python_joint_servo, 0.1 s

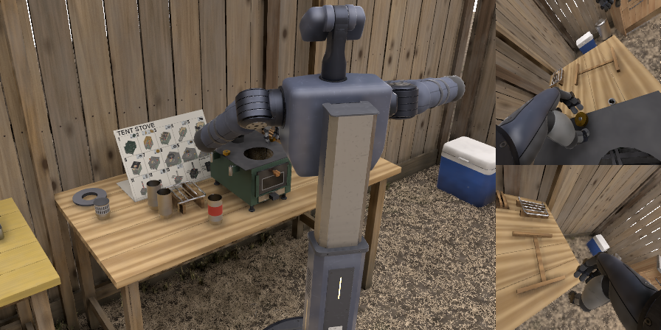R joints 79 59 -95 107 42 -73 89, 565 -321 979, 1 0 -100, 87 -50 1, 28, tips 15 25 124, 21 68 125, 4 69 125, -13 69 122, -28 71 109. L joints 48 24 -52 86 53 -64 -5, 597 56 939, 1 0 -100, -66 75 -1, 38, tips 15 -20 124, 24 -73 125, 6 -73 125, -10 -40 66, -21 -40 59. Torso joints 780. Base. Camera -1336 479 1836, 88 -15 -46, -16 -99 1
right.servo_j([1.379, 1.035, -1.663, 1.871, 0.726, -1.279, 1.558])
right.gripper.move(0.028)
right.move_thumb(0.015, 0.025, 0.124)
right.move_index(0.021, 0.068, 0.125)
right.move_middle(0.004, 0.069, 0.125)
right.move_ring(-0.013, 0.069, 0.122)
right.move_little(-0.028, 0.071, 0.109)
left.servo_j([0.840, 0.424, -0.901, 1.496, 0.929, -1.123, -0.087])
left.gripper.move(0.038)
left.move_thumb(0.015, -0.020, 0.124)
left.move_index(0.024, -0.073, 0.125)
left.move_middle(0.006, -0.073, 0.125)
left.move_ring(-0.010, -0.040, 0.066)
left.move_little(-0.021, -0.040, 0.059)
torso.move(0.780)
base.move(0.000, 0.000, 0.000)

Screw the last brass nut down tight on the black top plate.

right.move_index(0.021, 0.069, 0.125)
right.move_middle(0.004, 0.068, 0.126)
right.move_ring(-0.013, 0.069, 0.121)
right.move_little(-0.028, 0.071, 0.110)
left.gripper.move(0.018)
left.move_thumb(0.015, -0.032, 0.124)
left.move_index(0.024, -0.062, 0.125)
left.move_middle(0.006, -0.062, 0.125)
